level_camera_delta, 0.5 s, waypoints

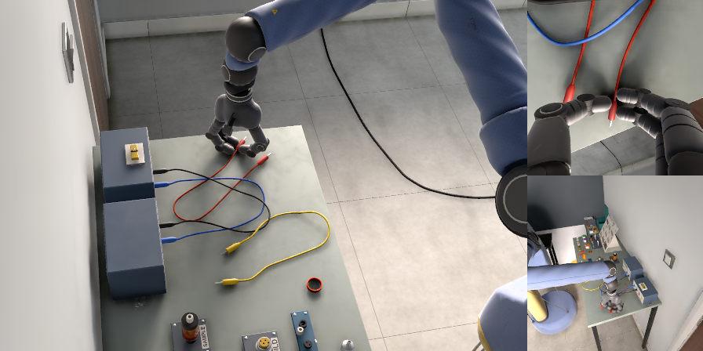R 11 1246 1094, 1 100 -1, -93 1 36, 6, tips 0 -17 159, 15 11 160, -15 12 160. Base. Camera 1248, 5 77 63, 100 -6 0

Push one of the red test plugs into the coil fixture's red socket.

R500501500500500500497t500499500i500492500m500500501 B500500500
